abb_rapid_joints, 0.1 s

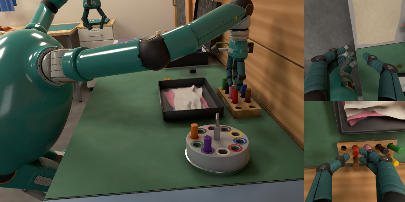R joints 105 93 -55 62 93 -105 -60, 537 -562 100, 0 1 -100, 55 84 1, 22, tips 0 -20 146, 12 19 147, -12 19 147. L joints 145 85 -70 108 -58 113 17, 426 245 232, 1 0 -100, 71 -71 0, 42, tips 0 30 146, 12 -29 147, -12 -29 146. Torso joints 296. Base. Camera -164 -1115 433, 51 76 -40, 81 -58 -7
T_ROB_R: MoveAbsJ [105.1,93.5,-55.4,62.2,93.3,-105.4,-60.2], vmax, fine, tool0;
T_ROB_R: g_MoveTo 22.1;
T_ROB_R: Set_thumb [0.0,-20.1,145.7];
T_ROB_R: Set_index [11.5,19.0,146.6];
T_ROB_R: Set_middle [-11.5,19.2,147.0];
T_ROB_L: MoveAbsJ [145.0,85.2,-70.3,107.7,-57.8,112.6,17.3], vmax, fine, tool0;
T_ROB_L: g_MoveTo 41.9;
T_ROB_L: Set_thumb [0.0,30.0,145.5];
T_ROB_L: Set_index [11.5,-29.0,146.7];
T_ROB_L: Set_middle [-11.5,-29.0,146.5];
Set_torso [296.4];
Set_base [0.0,0.0,0.0];

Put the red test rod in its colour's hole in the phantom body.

T_ROB_R: MoveAbsJ [104.8,93.5,-55.4,62.3,93.4,-105.1,-60.2], vmax, fine, tool0;
T_ROB_R: g_MoveTo 22.3;
T_ROB_R: Set_thumb [0.0,-19.3,145.6];
T_ROB_R: Set_index [11.5,18.8,146.6];
T_ROB_R: Set_middle [-11.5,19.0,147.0];
T_ROB_L: g_MoveTo 42.0;
T_ROB_L: Set_thumb [0.0,30.2,145.5];
T_ROB_L: Set_index [11.5,-29.3,146.7];
Set_base [0.0,0.1,0.0];
